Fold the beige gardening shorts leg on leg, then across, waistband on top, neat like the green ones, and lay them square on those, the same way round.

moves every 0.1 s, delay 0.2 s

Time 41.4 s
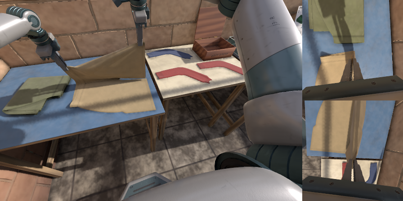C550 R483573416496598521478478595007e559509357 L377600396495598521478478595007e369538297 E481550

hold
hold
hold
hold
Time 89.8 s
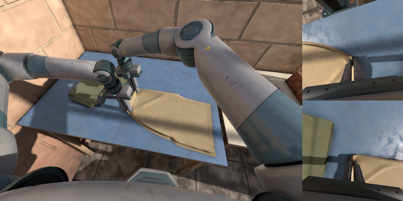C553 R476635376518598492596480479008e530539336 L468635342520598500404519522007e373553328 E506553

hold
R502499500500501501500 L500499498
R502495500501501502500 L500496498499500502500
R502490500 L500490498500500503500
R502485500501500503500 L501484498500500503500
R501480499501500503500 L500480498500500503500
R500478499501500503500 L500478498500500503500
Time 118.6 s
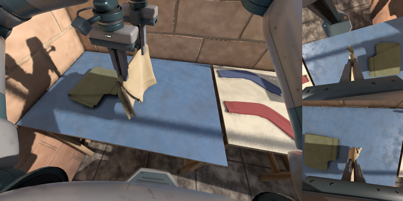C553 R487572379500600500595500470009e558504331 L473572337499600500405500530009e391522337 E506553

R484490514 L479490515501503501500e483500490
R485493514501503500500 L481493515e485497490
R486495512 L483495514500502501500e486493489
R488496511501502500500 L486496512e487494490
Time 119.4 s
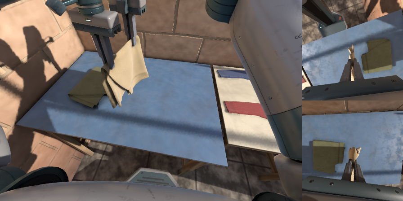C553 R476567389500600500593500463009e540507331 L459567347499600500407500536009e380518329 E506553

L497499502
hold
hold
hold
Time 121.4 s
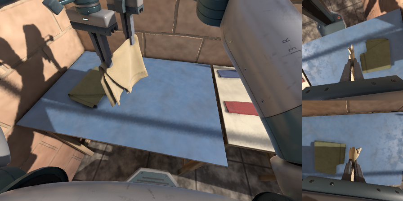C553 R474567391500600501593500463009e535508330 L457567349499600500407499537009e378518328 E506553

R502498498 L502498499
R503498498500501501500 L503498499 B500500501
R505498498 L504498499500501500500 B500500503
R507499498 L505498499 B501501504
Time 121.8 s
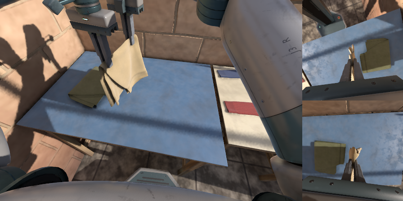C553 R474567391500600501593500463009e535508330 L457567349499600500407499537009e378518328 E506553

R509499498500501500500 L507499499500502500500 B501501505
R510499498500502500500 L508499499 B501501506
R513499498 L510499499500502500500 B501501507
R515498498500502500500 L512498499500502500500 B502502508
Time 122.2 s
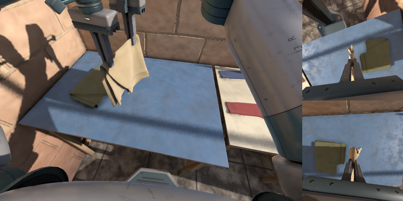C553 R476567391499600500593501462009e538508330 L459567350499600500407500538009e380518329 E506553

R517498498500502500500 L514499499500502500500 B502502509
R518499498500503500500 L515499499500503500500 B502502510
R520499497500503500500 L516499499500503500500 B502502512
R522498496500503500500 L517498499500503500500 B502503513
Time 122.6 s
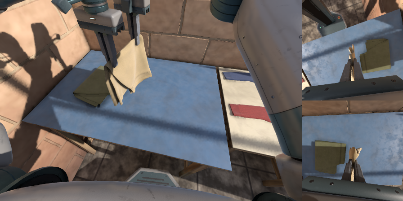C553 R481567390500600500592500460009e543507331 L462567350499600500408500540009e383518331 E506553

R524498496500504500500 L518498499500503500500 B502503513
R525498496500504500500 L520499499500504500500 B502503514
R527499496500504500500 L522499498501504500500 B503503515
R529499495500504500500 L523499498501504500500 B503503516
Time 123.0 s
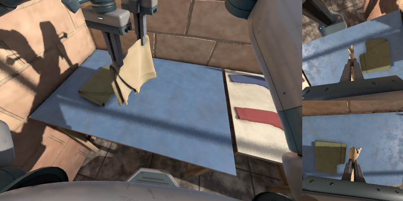C553 R487567390500600501590500457009e550505331 L467567350499600500410500543009e387517333 E506553

R530499495500504500500e526495498 L524499498500505500500 B503503517
R531498494500504500500 L525498498500505500500 B503503518
R532497493500505500500 L525498497500505500500 B503503519
R533498493500505500500 L527498497501505500500 B503504520
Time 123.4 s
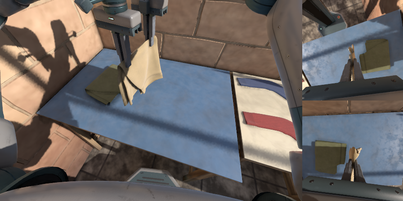C553 R496567389500600501588500453009e560503331 L474567350499600500412499547009e393516336 E506553

R534499492500505500500 L528499496500505500500e524496509 B503504520
R535499491500505500500 L528499496500505500500 B504504520
R537498490500506500500 L529499495500506500500 B504504521
R538498490500506500500 L530499495500506500500 B504504522
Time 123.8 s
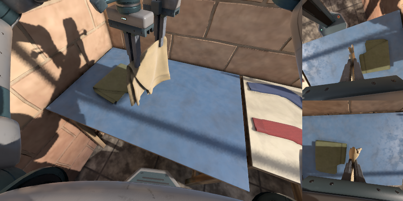C553 R508567387500600501585501447009e572501328 L484567349499600500415499553009e402515340 E506553

R538498489500506500500 L531499494500506500500 B503504523
R538498488500506500500 L531498493501506500500 B504505523
R538498487499506500500 L531498492501506500500 B504505523
R538499487499506500500 L531499493500506500500 B504505524
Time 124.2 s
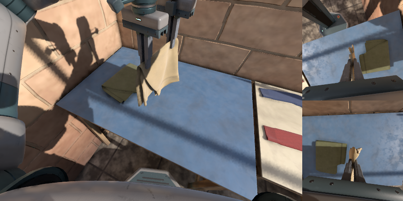C553 R521567384500600501581501441009e584499325 L494567348499600500419499558009e412514343 E506553

R539499486499506500500 L532499492500506500500 B504504524
R540498485500506500500 L532499491500506499500 B504504524
R540498484500506500500 L532499490500506499500 B504505525
R539498483500506500500e533499482 L532499489500506500500 B504505525
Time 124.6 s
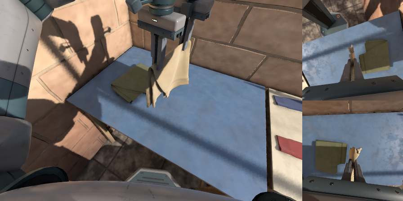C553 R534567380500600501577501436009e597499320 L505567346499600500423499564009e423513345 E506553

R537499483500506500500e531499482 L530499489500507500500 B504505524
R538499482500506500500 L531499489501507500500 B504505524
R539499481500507500500 L531498488501507499500 B504505525
R538498480500507499500 L531499487500506499500e530497499 B504504525
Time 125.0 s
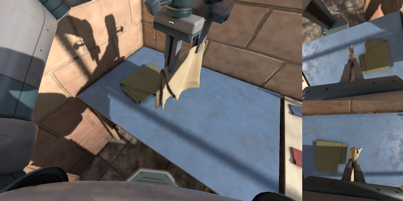C553 R548567374499600501572501431009e609498314 L516567343499600500428499569009e433513346 E506553

R537498479500506499500 L530499487500506500500 B504504524
R536498479499506499500 L530499486500506500500 B505505524
R535499479499506500500 L529499486500506500500 B505505524
R533498479499506500500 L527499486500506499500 B504505524
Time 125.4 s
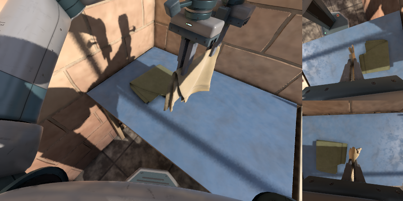C553 R561567368500600501567501425009e620498305 L527567339499600500433499575009e444511346 E506553

R533498478500506500500 L527499486500506499500 B503504524
R532498477500506500500 L527498484501506499500 B504504523
R532498477500506500500e523504475 L526498484501506500500 B504504522
R531499478500506500500 L525499485500506500500 B504505521
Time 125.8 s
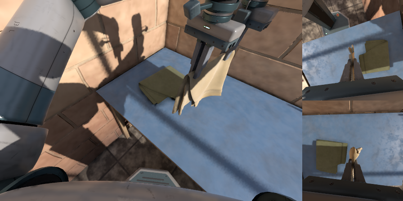C553 R573567361500600501561501421009e630500297 L537567334499600500439500579009e454511345 E506553

R529498479500506499500 L524499486500506500500 B503504521
R527498478500505499500 L523499485500505500500 B503504521
R526498478500505499500 L522499485500505500500 B504504521
R525499478500505500500 L521499484500505499500 B504504519
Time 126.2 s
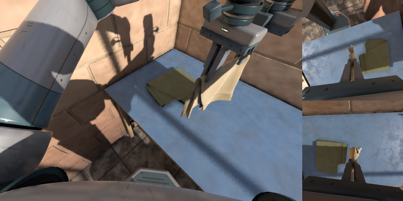C553 R582567355499600501556501417009e637501289 L545567330499600500444499583009e462511343 E506553

R524499479499505500500 L520499486500505499500 B503503518
R523498479499505500500 L519499486500505499500 B503503518
R521498479500504500500 L518498485501505500500 B503503518
R520498481500504500500 L517498486501505500500 B503503516
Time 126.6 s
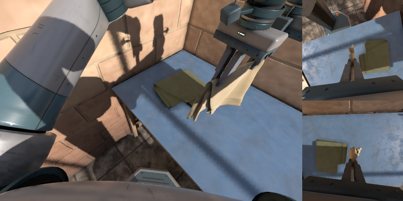C553 R593567347500600501550501414009e645504279 L553567325499600500449500586009e471511341 E506553

R518498482500504500500e512506480 L516498486500504500500e518498492 B502503515
R518498482500504500500 L515499487500504500500 B502503514
R516498482500504499500 L513499488500503500500 B502503514
R514498484500503499500 L512499489500503500500 B502503513
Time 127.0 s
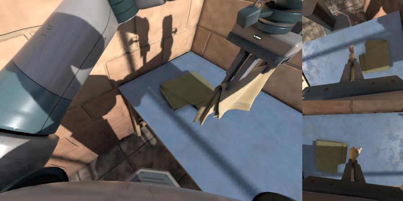C553 R600567341499600501546501411009e650507272 L560567321499600500454499589009e478511338 E506553

R513499486500503499500 L511499489500503499500 B502502511
R512499487500503500500 L510499490500503499500 B502502510
R511499487 L509499490 B502502509
R509498488500502500500 L507499492500502500500 B502501508
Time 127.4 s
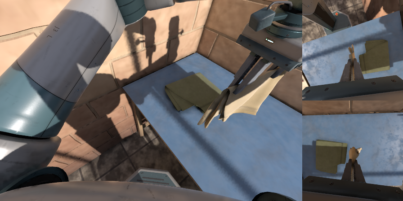C553 R605567336500600501543501410009e653510266 L564567317499600500457500590009e483510336 E506553

R507498490500502500500 L506498492500502500500 B501501507
R506498492 L505499493501502500500 B501501506
R505498492 L504499494501502500500 B501501505
R503498494500501500500 L502499496 B500501504
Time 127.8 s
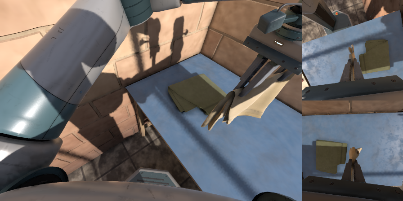C553 R608567332500600501540501409009e655512262 L567567315499600500459500591009e485510334 E506553

R502498496 L501499497
R501498497 L500498497 B500500501
hold
hold
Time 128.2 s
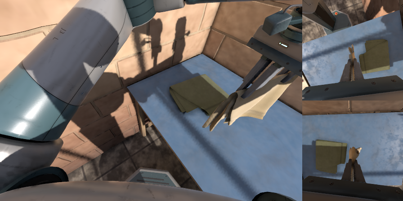C553 R610567331500600501540501408009e656514260 L569567314499600501460499592009e487510333 E506553

hold
hold
hold
hold
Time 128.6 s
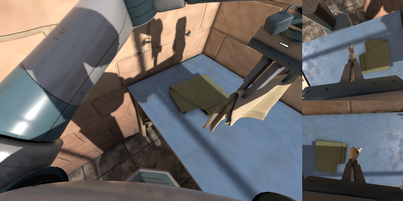C553 R610567330499600501540501408009e656514260 L569567314499600501460499592009e487510333 E506553

hold
hold
hold
E498500
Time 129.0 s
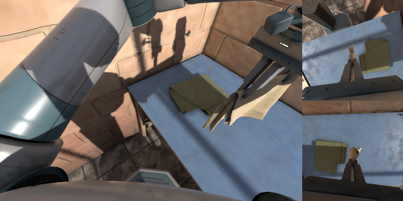C553 R610567330499600501540501408009e656514260 L569567314499600501460499592009e487510333 E506553

E482498
E452495
E420491
E398488
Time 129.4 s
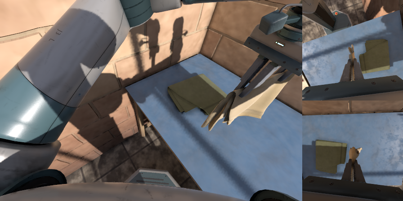C552 R606567335499600501543501410009e655514266 L566567316499600501457499590009e483510333 E503552

E395488
E412490
E444494
hold
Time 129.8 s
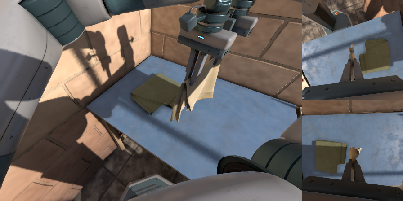C550 R564568366499600500572501431009e634515319 L532568334499600500427499569009e449511320 E483550

hold
hold
hold
hold
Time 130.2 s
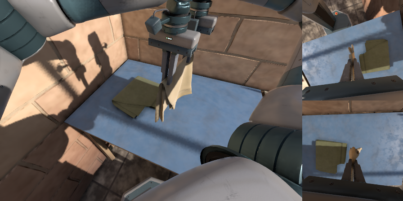C549 R537568376499600500584501446009e615515343 L512568338499600500416499554009e434511309 E471549

hold
R497498499500501499500 L497499500500501500500
R494498500 L494500501500502499500
R490499501500501499500 L490501502
R486500502 L486501503
R483502504 L483502504
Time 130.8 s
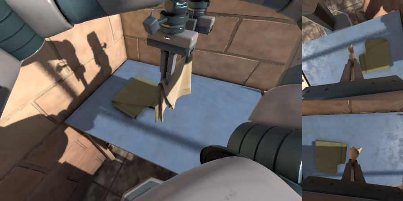C549 R536568376500600500584500446009e613514344 L511568339500600500416500554009e433512309 E471549

R481503505 L481504504
R480505506 L480506505
R481506506 L480507506
R483509506 L482509507
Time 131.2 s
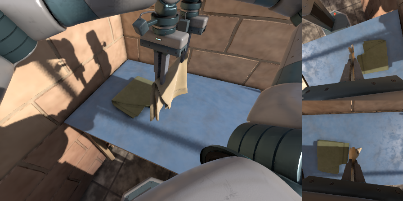C549 R530569378500600500584500446009e609512347 L506570341500600500416500555009e428513308 E471549

R485511507500500500500 L484511507
R486514507 L486513507499500499500
R487515507499501499500 L487515507
R486516507 L487517507499500498500
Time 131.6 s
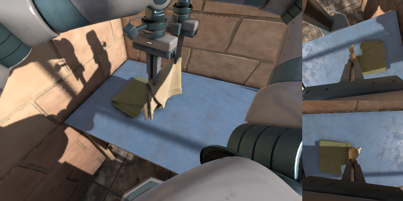C549 R525573381501600500584499446009e604511350 L500573344500600500416500555009e423516308 E471549

R486516507499500498500 L487517507
R486516507e481499510 L486516507499500498500
R486515507499500498500 L486515507499500498500
R487514507499500498500 L486515507499500498500
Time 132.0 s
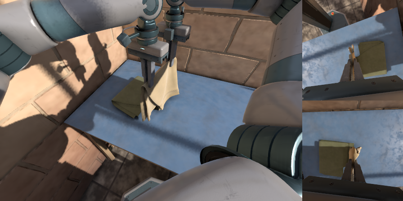C549 R520579383502600498584497445009e599512353 L495579346502600498416503554009e419521309 E471549

R486514508499500498500 L486515507499500498500
R486514508499500497500 L486515508499501497500
R487514508499500497500 L486514507498500497500
R488512506499500497500 L487512506498500497500
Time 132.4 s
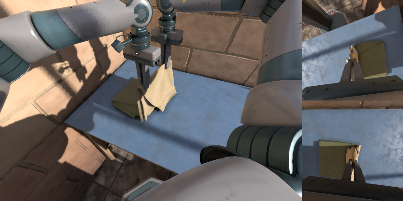C549 R515585387505600496584494446009e592511357 L491585349505600497416506554009e415526309 E471549

R489510505 L489510505499500498500e492509499
R492507504 L492508503e496506500
R494505502500500499500 L494505502500500499500e497504500
hold
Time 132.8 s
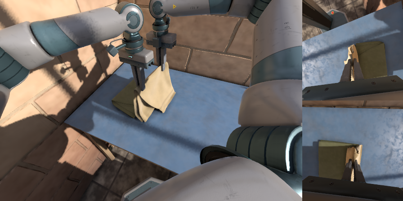C549 R512589389508600495583490446009e585512360 L487589352508600495417509554009e411530309 E471549

R498500500 L498500500
hold
hold
hold
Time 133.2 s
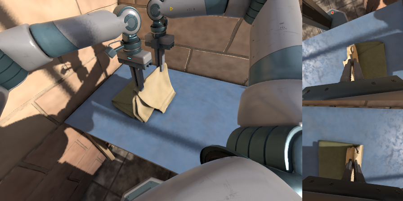C549 R510591390509599495583490446009e583513361 L486591353508599495417510554009e410531308 E471549

hold
hold
R498498498 L498499497
hold
R498498497
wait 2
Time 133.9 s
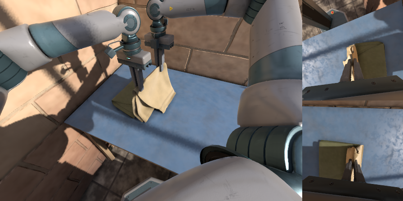C549 R510591390509599495583490446009e582513361 L485591353509599495416510554009e410531308 E471549

hold
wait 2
R500500500499501500500 L500499499500501499500
R500502501 L500501500499501499500
R499503502 L499503501499501499500
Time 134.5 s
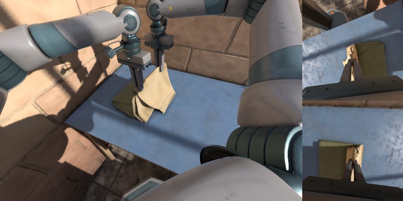C549 R510591390509599495583490446009e582512361 L485591353508599495417510554009e409531308 E471549

R496504502499500499500 L497504502
R494506503 L494506503499500499500
R492507503499500498500 L492507503499500498500
R491508505 L490509504
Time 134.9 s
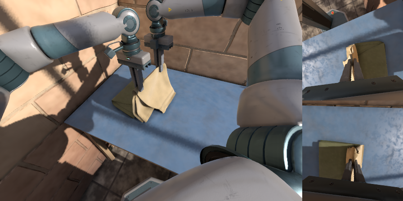C549 R509592391509599493583488446009e581513362 L485592353509599493417511555009e410532308 E471549

R489509505499501498500 L489510505499500498500
R488511506 L488511507499500498500
R487512507499500498500 L487512507499500498500
R486513508499500498500 L486513508499500498500
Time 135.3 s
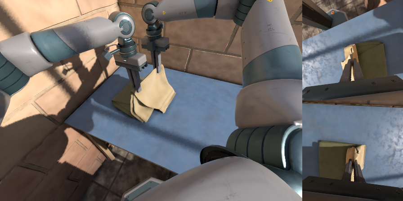C549 R506596393511599492583486445009e576514364 L482596356512599492417514554009e408535308 E471549

R486513508499500497500 L485513508499500497500
R486513508499500497500 L485514508499500497500
R486513508499500497500 L486514507499501497500
R486513508499500497500 L486513508498501497500
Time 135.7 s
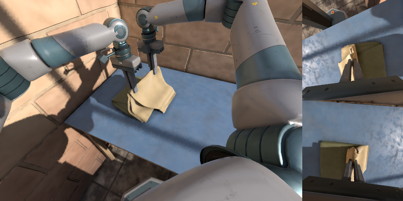C549 R502601396514598490582483446009e569517366 L477600359515598490418518554009e405540308 E471549

R486513508499500497500 L486513508498500497500
R486513508499500497500 L485513508498500497500
R486513508498500497500 L485513507499500497500
R486513508498500497500 L486514507498500497500
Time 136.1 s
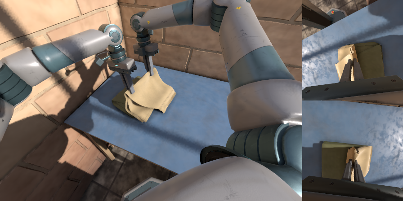C549 R497606399518598488582479446009e560520368 L472605362518598488419522554009e403544307 E471549

R486513508498500497500 L486514508498500497500
R486513508499500497500 L486514508498500497500
R486513508499500497500 L486514508498500497500
R486514507499500497500 L486514507498500497500
